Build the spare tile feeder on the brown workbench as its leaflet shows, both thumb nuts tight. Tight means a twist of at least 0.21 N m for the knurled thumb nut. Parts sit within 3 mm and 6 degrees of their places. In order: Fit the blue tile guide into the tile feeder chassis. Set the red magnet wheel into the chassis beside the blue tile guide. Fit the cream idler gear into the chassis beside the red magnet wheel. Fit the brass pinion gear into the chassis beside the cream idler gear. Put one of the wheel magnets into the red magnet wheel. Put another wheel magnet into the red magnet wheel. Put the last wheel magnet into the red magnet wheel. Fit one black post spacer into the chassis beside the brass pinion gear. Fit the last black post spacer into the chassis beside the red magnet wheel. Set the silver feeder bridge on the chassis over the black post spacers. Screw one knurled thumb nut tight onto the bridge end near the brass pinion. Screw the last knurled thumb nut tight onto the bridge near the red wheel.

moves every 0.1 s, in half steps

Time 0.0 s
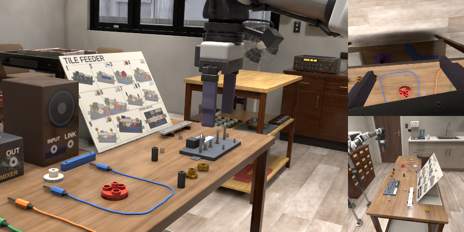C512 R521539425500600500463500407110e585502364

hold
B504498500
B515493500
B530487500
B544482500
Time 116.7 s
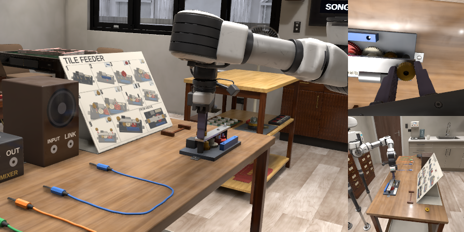C512 R524578536500600500468500405029e511505447

R497500499500622500500
R497500499500620500500
R497500499500620500500
R497500499500614500500
R497500499500574500500
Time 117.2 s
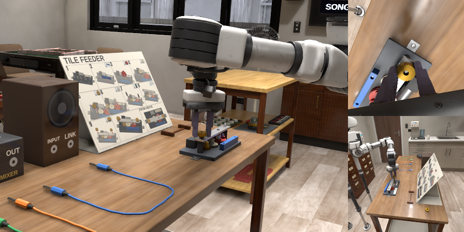C512 R524578536500600500401500483029e510507447

hold
R498500501500504500500
hold
R498500501500500500510
R497500499500500500509
hold
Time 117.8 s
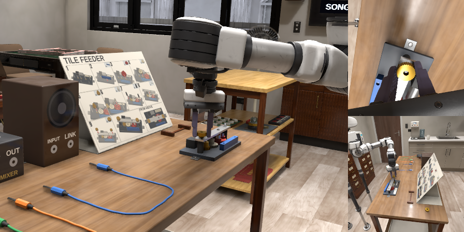C512 R524578536500600500400500497034e510508447

R500500500500498500500
R501500502500490500500
R501500502500450500500e499504498
R500500500500406500500
R500500500500384500500
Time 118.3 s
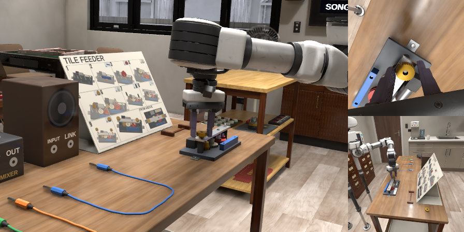C512 R524578536500600500407500463038e510508447

R500500500500380500500
R500500500500378500500
R500500500500378500500
R500500500500378500500
R500500500500378500500
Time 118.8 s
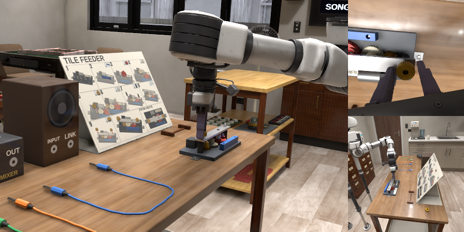C512 R524578536500600500490500400038e511504447

R500500500500378500500e501494502
R500500500500380500500
R500500500500380500500
R500500500498378501500
R500500500498378501500
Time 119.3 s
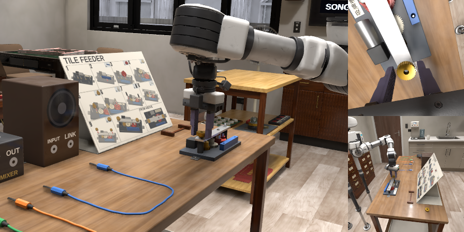C512 R524578536500600500584500446038e511502448

R500500500501378502500
R500500500501378502500
R502500499500378500500e502490499
R500500500500378500500
R500500500501378502500
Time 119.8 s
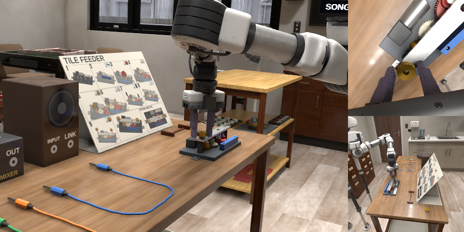C512 R524578536500600500587500550038e512498448

R500498500501380502500
R500500500500380500500
R500500500500378500500
R501500502500378500500
R500500500500378500500e504486507
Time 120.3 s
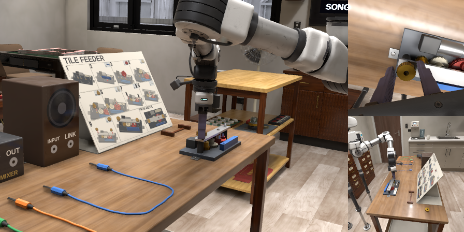C512 R524578536500600500495500600038e513492450

R500500500500386500500
R500500500500426500500
hold
hold
hold
R500500500500500500462
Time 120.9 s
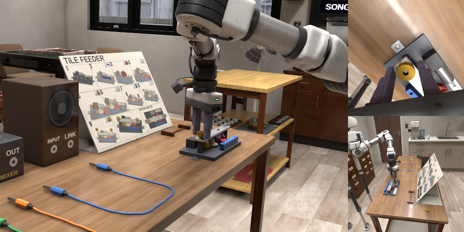C512 R524578536500600500444500583038e513490450

hold
hold
hold
hold
hold
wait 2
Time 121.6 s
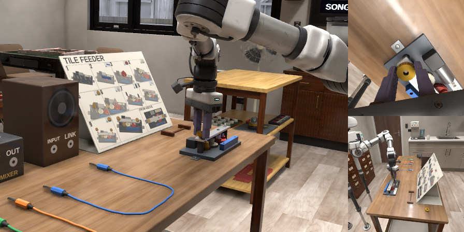C512 R524578536500600500444500583029e513490450

R500500500500526500500
R500500500500574500500
R500500500500608500500
R500500500500620500500
R500500500500622500500
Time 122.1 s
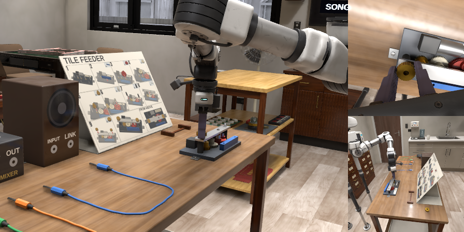C512 R524578536500600500518500598029e513493450

R500500500500622500500
R500500500500622500500
R500500500499622498500
R499500498499622498500
R499500498500620500500
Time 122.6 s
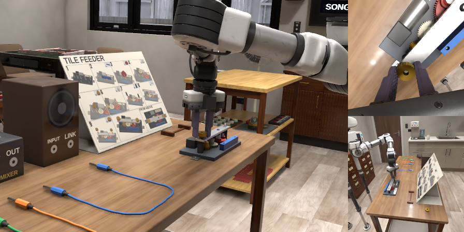C512 R524578536500600500596500529029e512498449

R499500498500620500500
R499500498499622498500
R499500498499622498500
R499500498499622498500
R499500498499622498500
